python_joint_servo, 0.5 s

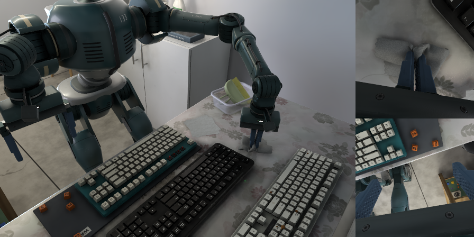R joints 107 72 -89 117 -77 103 -133, 375 -319 197, 0 0 -100, -1 -100 0, 110. L joints 92 29 -108 64 99 -75 -21, 587 220 21, 1 0 -100, -81 -58 -1, 5. Torso joints 273. Base. Camera 912 -395 599, -61 53 -59, 66 75 0
right.servo_j([1.876, 1.250, -1.555, 2.037, -1.344, 1.798, -2.322])
right.gripper.move(0.110)
left.servo_j([1.600, 0.509, -1.876, 1.113, 1.722, -1.309, -0.369])
left.gripper.move(0.005)
torso.move(0.273)
base.move(0.000, 0.000, 0.000)

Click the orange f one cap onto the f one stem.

right.servo_j([1.844, 1.275, -1.650, 2.077, -1.412, 1.692, -1.691])
right.gripper.move(0.058)
left.servo_j([1.604, 0.512, -1.874, 1.117, 1.722, -1.313, -0.368])
left.gripper.move(0.050)
torso.move(0.274)
